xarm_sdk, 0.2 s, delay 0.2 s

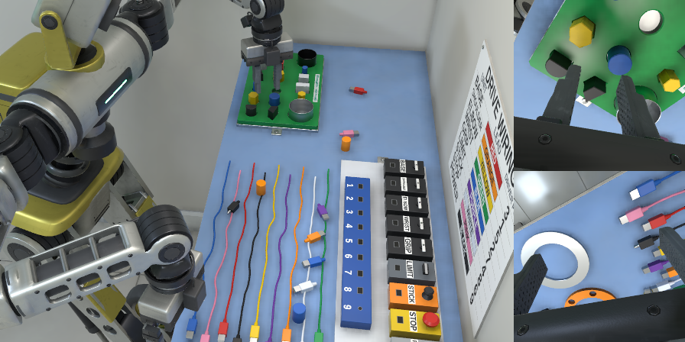R 380 -315 982, 0 0 -100, 0 100 0, 110. L 266 378 929, 4 -6 -100, 77 63 -1, 36. Base. Camera 680 -759 1800, -26 68 -69, 93 36 0
right.set_servo_cartesian([380.5, -315.2, 981.5, -180.0, 0.0, -180.0])
right.set_gripper_position(850)
left.set_servo_cartesian([265.8, 378.2, 928.7, -179.5, 4.4, 129.4])
left.set_gripper_position(281)
base.move(0.0, 0.0, 0.0)

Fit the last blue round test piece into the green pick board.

right.set_servo_cartesian([380.4, -315.3, 981.6, -180.0, 0.0, -180.0])
left.set_servo_cartesian([317.4, 273.7, 928.8, -179.3, 6.3, 125.7])
